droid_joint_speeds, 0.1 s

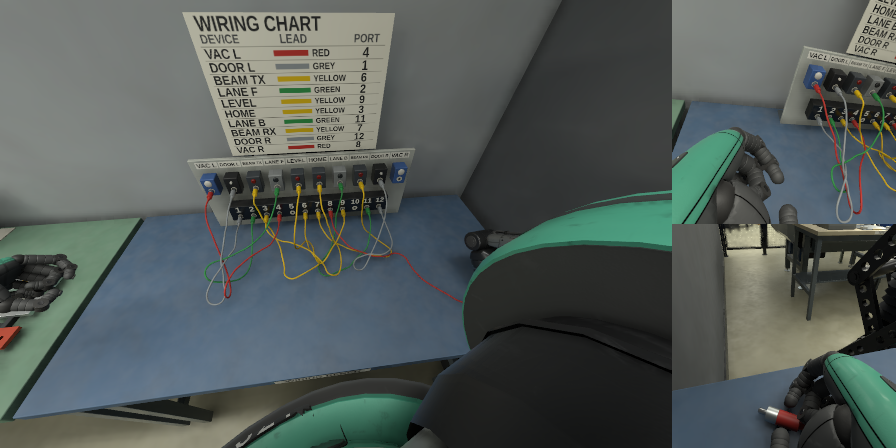R joints -28 75 -11 82 88 -97 -124, 73 -543 -1, -46 -33 -83, -60 80 1, 11, tips 17 29 106, 17 66 108, 7 44 74, -10 41 66, -21 39 60. L joints 28 67 -29 87 121 -59 -3, 481 289 224, -22 -73 -65, -97 24 5, 11, tips 18 -28 106, 17 -65 108, 6 -43 74, -10 -40 66, -21 -39 60. Torso joints 386. Base. Head -28 45. Camera 79 -38 597, 61 -33 -72, -47 -88 1

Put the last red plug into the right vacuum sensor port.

[0.00, 0.00, 0.00, 0.00, 0.00, 0.00, 0.01, 0.96, 0.000, 0.010, 0.000, 0.005, -0.013, 0.000, 0.000, 0.000, 0.000, 0.000, 0.000, 0.000, 0.000, 0.000, 0.000, 0.00, 0.00, 0.00, -0.01, 0.00, -0.01, 0.00, 0.88, 0.000, 0.000, 0.000, 0.000, 0.000, 0.000, 0.000, 0.000, 0.000, 0.000, 0.000, 0.000, 0.000, 0.000, 0.000, 0.000, 0.000, 0.000, 0.00, 0.00, 0.00]
